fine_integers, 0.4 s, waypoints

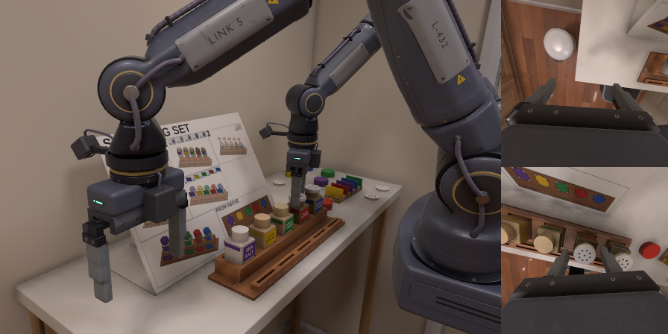R 415 28 98, 0 0 -100, 29 -96 0, 60. L 398 516 158, 0 0 -100, 0 -100 0, 110. Base. Camera 59 808 427, 51 -81 -29, -84 -54 3
41497,2819,9804,-31066,-4623,-28,6030,39797,51551,15750,31409,-1,-32,11000,0,0,0

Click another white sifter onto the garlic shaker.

44029,-761,13299,-31060,-4619,-32,6030,39783,51555,15744,31408,-1,-30,11000,16,-14,-1
